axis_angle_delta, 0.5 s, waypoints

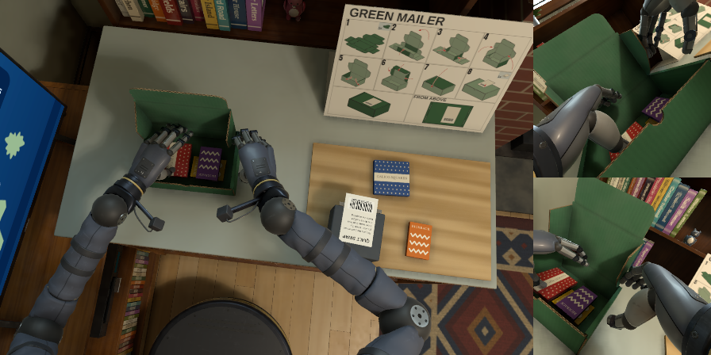R 620 -31 274, 29 35 -89, 90 23 38, 66, tips 15 6 125, 21 85 125, 4 88 125, -13 89 121, -27 90 109. L 630 126 220, 53 -26 -80, -72 36 -59, 96, tips 16 5 124, 21 -106 124, 4 -106 125, -13 -106 122, -28 -103 103. Base. Camera 351 -127 1214, 24 3 -97, 11 -99 0

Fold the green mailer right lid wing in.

right position: 0.8 3.7 0.8; rotation: -0.38 -0.69 -0.62 12.5; gripper: 6.7; thumb: 0.0 0.0 0.0; index: 0.2 0.3 0.1; middle: 0.0 0.1 0.0; ring: 0.0 0.1 0.0; little: 0.0 0.0 0.0
left position: 0.1 0.0 -0.6; rotation: -0.70 -0.66 0.26 0.4; thumb: 0.0 0.2 0.0; index: 0.0 0.1 0.0; middle: 0.0 0.0 0.0; ring: 0.0 -0.2 -0.1; little: 0.0 -0.1 -0.1
base: 0.0 0.0 0.0
